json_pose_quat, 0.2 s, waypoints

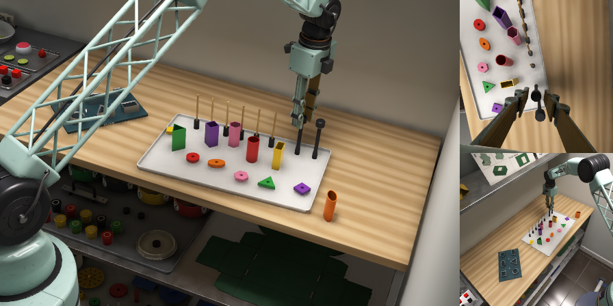R 916 -341 990, 0 0 -100, 97 -25 0, 44. Base. Camera -691 -732 1987, 76 29 -57, 40 -91 7
{"arm": {"position": [0.916, -0.341, 0.990], "rotation": [0.000, 0.791, 0.612, 0.001], "gripper": 0.044}, "base": [0.000, 0.000, 0.000]}

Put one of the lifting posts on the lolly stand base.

{"arm": {"position": [0.916, -0.341, 0.989]}}
